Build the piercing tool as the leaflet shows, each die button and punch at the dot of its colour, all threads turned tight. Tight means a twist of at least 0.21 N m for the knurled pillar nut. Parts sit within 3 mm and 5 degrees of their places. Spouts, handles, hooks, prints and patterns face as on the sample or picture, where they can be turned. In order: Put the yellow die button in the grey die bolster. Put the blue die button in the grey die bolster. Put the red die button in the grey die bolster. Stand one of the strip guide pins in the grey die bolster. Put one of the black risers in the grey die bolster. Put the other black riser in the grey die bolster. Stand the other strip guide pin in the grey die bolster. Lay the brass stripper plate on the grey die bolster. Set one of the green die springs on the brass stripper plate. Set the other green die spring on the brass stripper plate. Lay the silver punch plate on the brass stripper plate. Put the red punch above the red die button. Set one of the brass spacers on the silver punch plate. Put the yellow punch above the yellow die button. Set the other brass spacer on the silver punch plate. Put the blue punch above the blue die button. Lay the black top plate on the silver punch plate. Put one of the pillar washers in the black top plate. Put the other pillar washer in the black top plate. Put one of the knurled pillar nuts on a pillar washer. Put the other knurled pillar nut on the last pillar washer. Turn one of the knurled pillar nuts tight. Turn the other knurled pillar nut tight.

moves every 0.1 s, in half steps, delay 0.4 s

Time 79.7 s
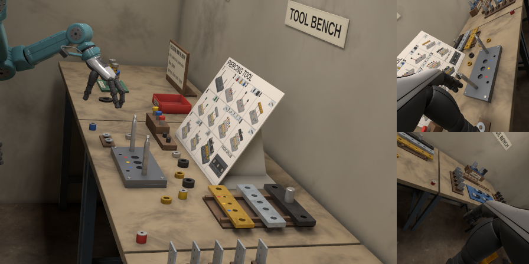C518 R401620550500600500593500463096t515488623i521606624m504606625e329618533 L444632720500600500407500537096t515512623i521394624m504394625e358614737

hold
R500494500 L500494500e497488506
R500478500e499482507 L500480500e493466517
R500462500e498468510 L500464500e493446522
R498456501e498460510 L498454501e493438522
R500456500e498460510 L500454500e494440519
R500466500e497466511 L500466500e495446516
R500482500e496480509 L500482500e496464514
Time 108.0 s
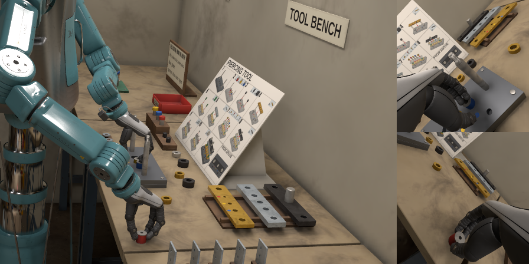C518 R491666572500600500586500552017t515530624i524562625m506560625e413580565 L477658672501600500402501480024t515474624i524434625m506434624e440606739

Li500497501
Lm500497502
Li500498502m500497503
hold
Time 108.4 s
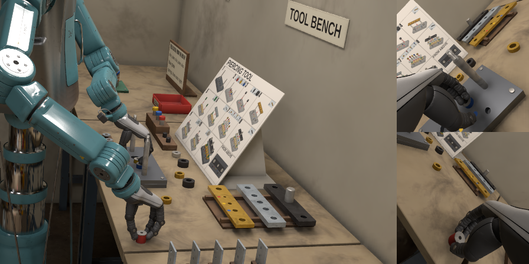C518 R491666572500600500586500552017t516529624i524562625m507560625e413580565 L477660672502600500402502481025t515474624i524433625m506434624e439607739

R499498503 Li501498502
R491490514500498500500 L496518509
R482478530500496500500 L496510509
R469468557500494500500 L498498508
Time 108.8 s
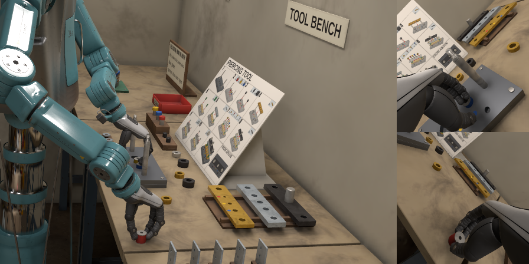C518 R491666572500600500586500552017t516529624i524562625m506560625e413580565 L476660672503600500402502481026t515474624i524432625m506433625e439607740

R457466582500490500500t500511497m500494498 L500486509i500498500m500497501
R454468597501486502500t500512496m500493497 L516478517499500503500i500500499
R457470602501484502500t500514496i499495499 L534478530i499501499m500501499e523488531
R463472606501484502500 L550480552500504500500m500502498e530484552
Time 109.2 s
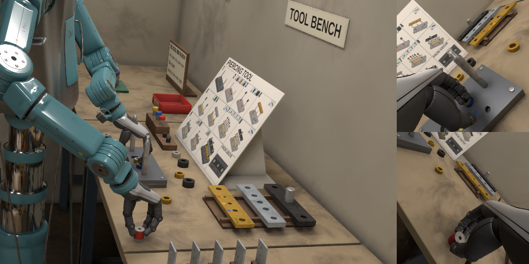C518 R489664575500600500585500553017t516529624i524562625m506560625e411576563 L476659672502600500402502481027t515474624i524432627m506432626e439607740

R468474610503486501500t500513497m499492497 L561480572500506500500e529482571
R470476611502486499500 L561484585500508500500m500501499e523482583
R477478610500486500500 L555488591500506500500e516482589
R480482608500486500500 L547492597500506500500e508480591
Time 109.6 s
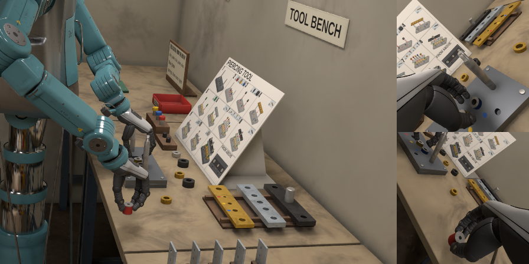C518 R480657594500600499580501561016t516530624i524562625m507560625e411563559 L479656676500600500402500481028t515474624i524431626m506430627e441606744

R486484609500486500500 L540496601500506500500e498478594
R487488611502486499500 L533498605500506500500e491476593
R492490613502486499500 L527502606500506500500e483474593
R496492613501484502500 L518504606501508502500
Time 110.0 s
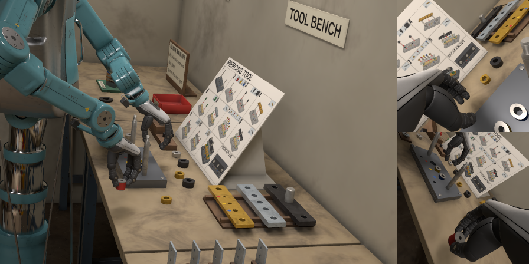C518 R473652617500600500572500569016t516530624i523562625m506560626e409568560 L491652694500600500401500485027t515474624i524431626m506432625e446602761

R499496614501484502500 L512504607500508500500
R502502614500486500500 L503504609500506500500
R506506614500486500500 L495506609500506500500
R513510611502484499500 L485504603500506500500e455458578
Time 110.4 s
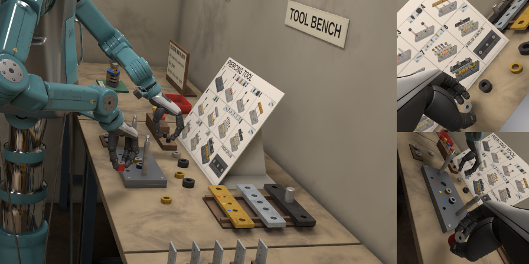C518 R470650641500600500565500576016t516530624i523562625m506560626e409586569 L498652716500600500401500490027t515474624i524431626m506432625e444597781

R519516608502486499500 L477502594500504500500e455456569
R523522603500488500500 L479500572
R526526595500492500500 L483500550
R520528568500496500500 L491500525
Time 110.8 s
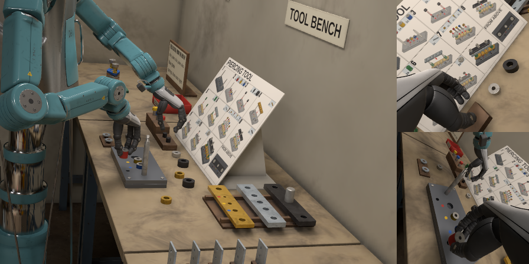C518 R470650665500600500556500583016t516530624i523562625m506560626e416604586 L499652739500600500400500495027t515474624i524431626m506432625e435590799

R512526539502498499500 L496502509501502502500
R506518515
R502506504 L501500497500500500500
hold
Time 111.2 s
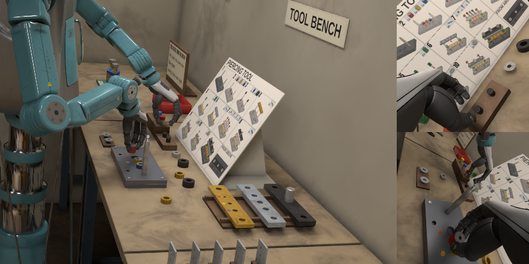C518 R474654688500600500549501587016t516530624i523562625m506560626e426613606 L494653755500600500400500497027t515474624i524431626m506432625e427583810

L500500500
R500500500t499513496m500492496
R497504499498500496500
R496508500499500494500
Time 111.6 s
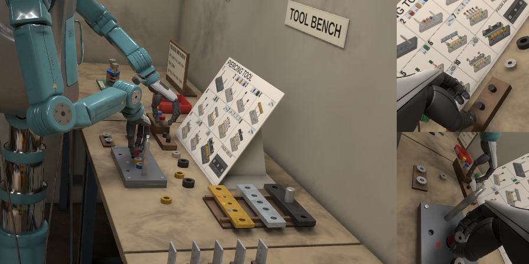C518 R476658693500600500548500588016t516530624i523562625m506560626e427614611 L494653756500600500400500498027t515474624i524431626m506432625e426582811

R497508499500502496500
R502506499499506498500
R503504501500516500500
R503504501500526500500
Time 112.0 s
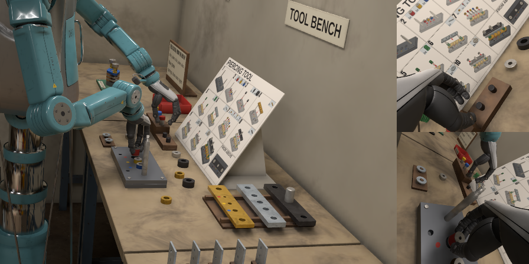C518 R476658693501600500548500588016t515530624i523562625m507560625e427614611 L494653756500600500400500498027t515474624i524431626m506432625e426582811

R503502501500532500500
R501502502500536500500
R500502500499538498500
R499504498499538498500
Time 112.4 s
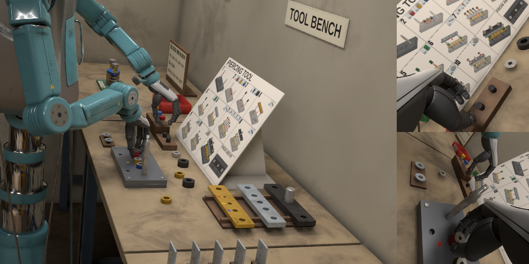C518 R476660693503600500553499585016t515530624i523561625m507560625e424615612 L494653756500600500400500498027t515474624i524431626m506432625e426582811

R497504499500538500500e470508529
R497504499500538500500e484506522
R497506499498536501500e491504518
R497506499498534501500e496502518
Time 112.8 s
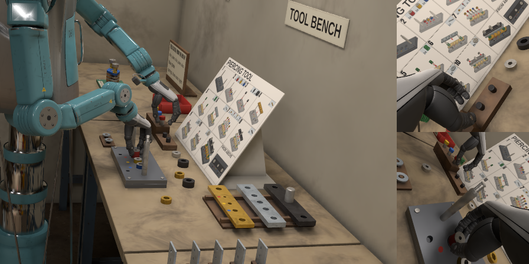C518 R476660693503600499573499569016t515529624i523561625m507560625e416618617 L494653756500600500400500498027t515474624i524431626m506432625e426582811

R497506499500524500500
hold
Rt502513497i500496499m499491496
hold
